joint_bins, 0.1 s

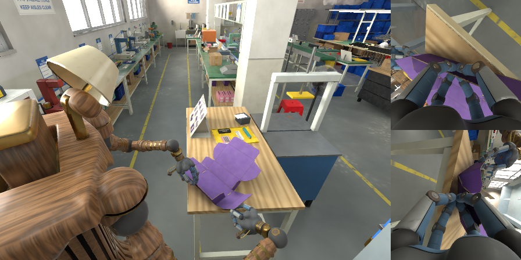R joints 70 32 -64 91 97 -99 -33, 604 -241 44, -3 91 -42, 70 32 64, 6, tips 0 -13 177, 11 2 178, -2 13 178, -12 0 179. L joints 67 50 -98 133 57 -76 19, 525 51 62, 21 -53 -82, -66 53 -52, 3, tips 0 11 177, 11 1 177, 0 -11 176, -11 -3 177. Torso joints 284. Base. Camera 65 -664 1019, 46 70 -54, 83 -55 0

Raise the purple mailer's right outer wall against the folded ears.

127 125 128 131 127 130 130 0 128 128 128 128 128 128 128 128 128 128 128 128 128 128 127 128 128 128 128 0 128 128 128 128 128 128 128 128 128 128 128 128 129 128 128 128
